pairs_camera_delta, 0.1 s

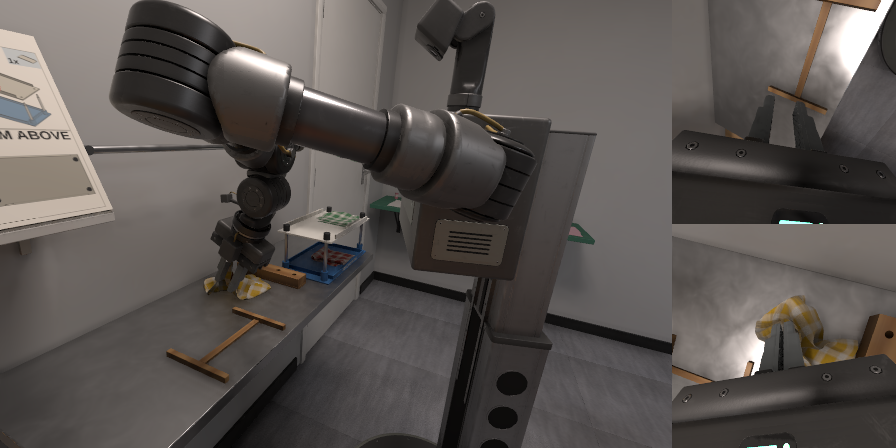R -311 82 932, -58 79 19, -6 -28 96, 2. L -219 113 664, -45 79 41, 79 57 -22, 24. Base. Camera 487, 7 -96 -28

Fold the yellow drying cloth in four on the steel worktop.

R: position x=+16 y=-24 z=-12 rotation rx=+0.1 ry=-1.6 rz=+1.9 grip=+1 | L: position x=+0 y=+0 z=+0 | base forward=+0 left=+0 turn_left=+0.0
